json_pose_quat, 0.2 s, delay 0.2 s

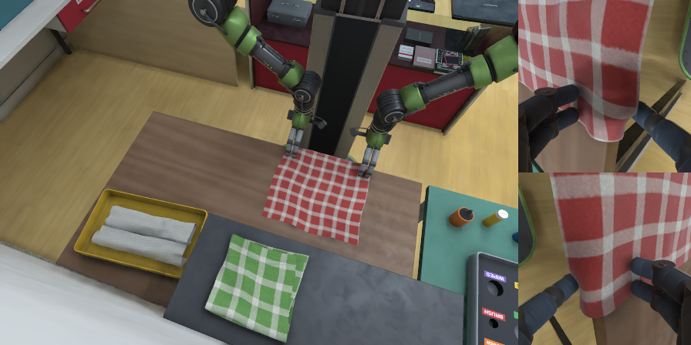R 177 -98 -2, 63 -3 -78, 78 -3 63, 46, tips 0 -32 145, 12 31 146, -12 31 146. L 187 145 -2, 62 -3 -78, -78 4 -62, 46, tips 0 32 145, 12 -31 147, -12 -31 146. Base. Camera 762 -21 902, -45 -16 -88, -29 96 -2
{"right": {"position": [0.177, -0.098, -0.002], "rotation": [0.239, 0.681, 0.653, 0.230], "gripper": 0.046, "thumb": [0.000, -0.032, 0.145], "index": [0.012, 0.031, 0.146], "middle": [-0.012, 0.031, 0.146]}, "left": {"position": [0.187, 0.145, -0.002], "rotation": [0.227, -0.651, 0.683, -0.241], "gripper": 0.046, "thumb": [0.000, 0.032, 0.145], "index": [0.012, -0.031, 0.147], "middle": [-0.012, -0.031, 0.146]}, "base": [0.000, 0.000, 0.000]}

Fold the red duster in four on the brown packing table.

{"right": {"position": [0.177, -0.098, 0.003], "rotation": [0.240, 0.681, 0.653, 0.230], "gripper": 0.036, "thumb": [0.000, -0.029, 0.145], "index": [0.012, 0.029, 0.146], "middle": [-0.012, 0.028, 0.146]}, "left": {"position": [0.186, 0.146, 0.005], "gripper": 0.035, "thumb": [0.000, 0.029, 0.145], "index": [0.012, -0.028, 0.146], "middle": [-0.012, -0.028, 0.146]}}
